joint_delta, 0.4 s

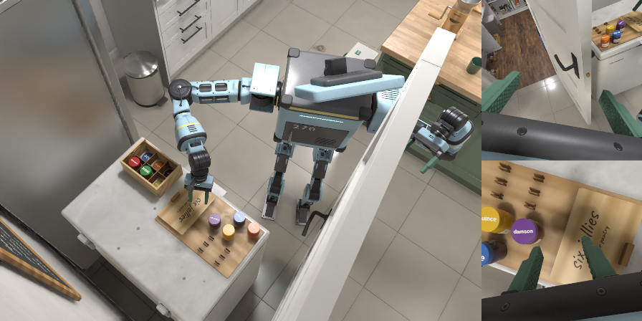R joints 91 84 -86 116 -108 63 34, 446 -441 999, 41 1 -91, 4 -100 1, 54. L joints 22 62 59 141 -65 95 -15, 268 338 1285, 67 -55 -50, -74 -54 -39, 110. Torso joints 495. Base. Camera 1090 -185 2589, -48 -6 -88, -17 98 2

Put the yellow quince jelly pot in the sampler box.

R533359465470481505510500 L500499500500500500499500 B500500500
